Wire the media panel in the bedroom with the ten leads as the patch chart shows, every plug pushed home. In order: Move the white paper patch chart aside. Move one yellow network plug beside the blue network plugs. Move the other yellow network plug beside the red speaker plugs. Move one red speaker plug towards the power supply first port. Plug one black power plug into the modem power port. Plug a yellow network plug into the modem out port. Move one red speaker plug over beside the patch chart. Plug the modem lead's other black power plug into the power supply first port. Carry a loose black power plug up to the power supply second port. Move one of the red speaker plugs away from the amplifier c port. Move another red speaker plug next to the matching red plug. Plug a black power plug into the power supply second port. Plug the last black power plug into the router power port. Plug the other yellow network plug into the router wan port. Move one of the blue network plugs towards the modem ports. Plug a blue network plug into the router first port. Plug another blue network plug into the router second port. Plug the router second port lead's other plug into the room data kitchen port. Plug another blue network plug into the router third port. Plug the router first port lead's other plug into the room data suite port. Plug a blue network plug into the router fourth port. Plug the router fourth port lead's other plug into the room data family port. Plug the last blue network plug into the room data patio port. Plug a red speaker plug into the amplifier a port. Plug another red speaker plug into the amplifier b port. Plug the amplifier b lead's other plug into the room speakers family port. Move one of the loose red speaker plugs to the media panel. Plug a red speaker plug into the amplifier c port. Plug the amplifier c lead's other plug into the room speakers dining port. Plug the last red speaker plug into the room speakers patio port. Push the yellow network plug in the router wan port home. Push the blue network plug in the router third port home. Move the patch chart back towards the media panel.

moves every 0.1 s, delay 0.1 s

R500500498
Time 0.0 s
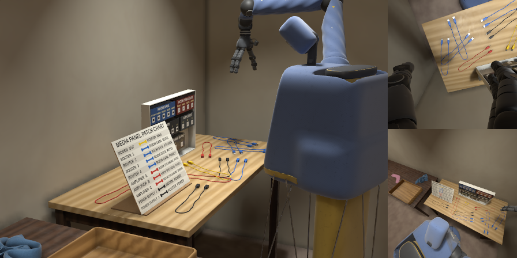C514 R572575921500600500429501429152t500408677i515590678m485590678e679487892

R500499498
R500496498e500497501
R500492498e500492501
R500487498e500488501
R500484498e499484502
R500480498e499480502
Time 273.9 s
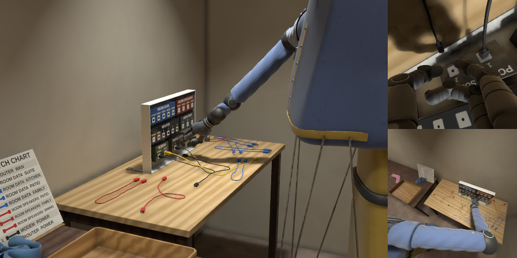C514 R490669874436567537428462442000t500472670i515511679m485475619e622532834

hold
hold
R500499498500500501500
R500499497
hold
R501500497
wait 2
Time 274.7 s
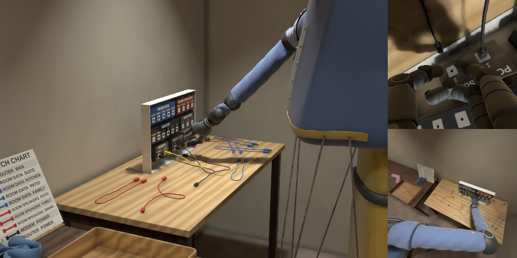C514 R490669873435566537428462442000t500472670i515511679m485475619e622532834

hold
Ri500486492
Ri500483491
Ri500485491
Ri500490491
Ri500493492
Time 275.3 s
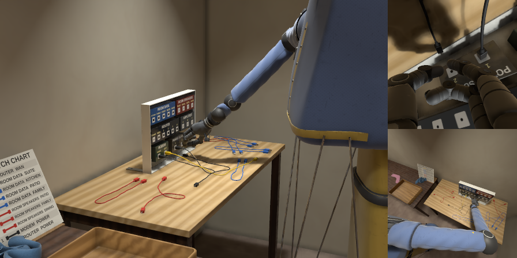C514 R490669873435566537428462442000t500472670i515496671m485475619e622532834

Ri500494492
Ri500495492
Ri500495492
Ri500496492
Ri500497493
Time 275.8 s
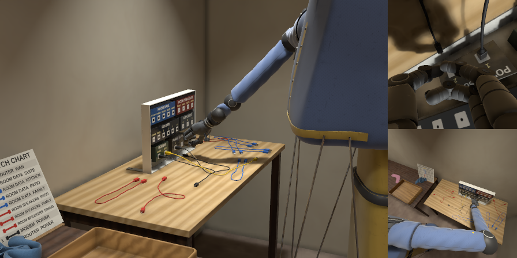C514 R490669873435566537428462442000t500472670i515486657m485475619e622532834

Ri500498496
hold
hold
Rt500501500
Rt500501499
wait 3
Ri500512512
Ri500516513
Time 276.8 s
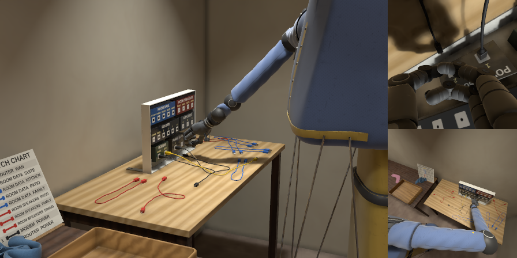C514 R490669873435566537428462442000t500473669i515484652m485475619e622532834

Ri500515512
Ri500512509
Ri500508508
Ri500507507
Rt500499501i500506506
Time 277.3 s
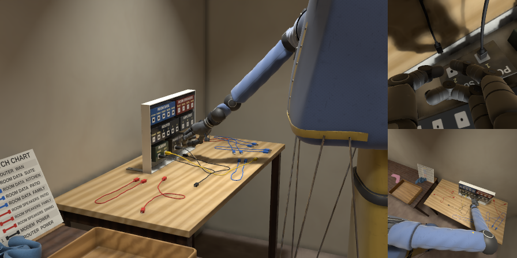C514 R490669873435566537428462442000t500473669i515504670m485475619e622532834

Ri500507506
Ri500506505
hold
hold
R500499501
R499499503501499500500
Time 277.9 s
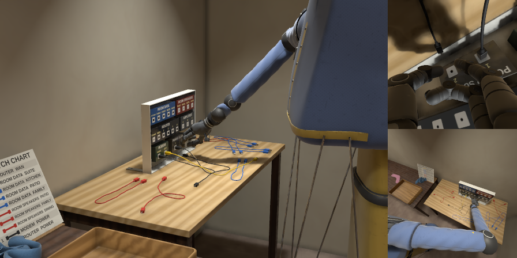C514 R490669873435566537428462442000t500471670i515512678m485475619e622532834

R499499502
R499500501
R500499500
hold
hold
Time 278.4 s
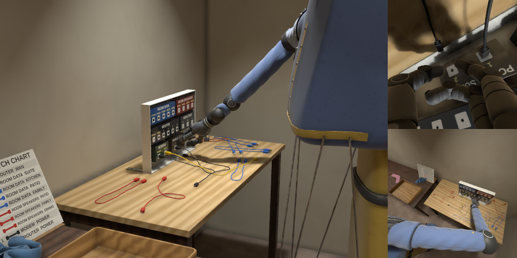C514 R490669874435566537428462441000t500471670i515512678m485475619e622533834

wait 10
R500500498
R500500496
R500500496500501500500
hold
hold
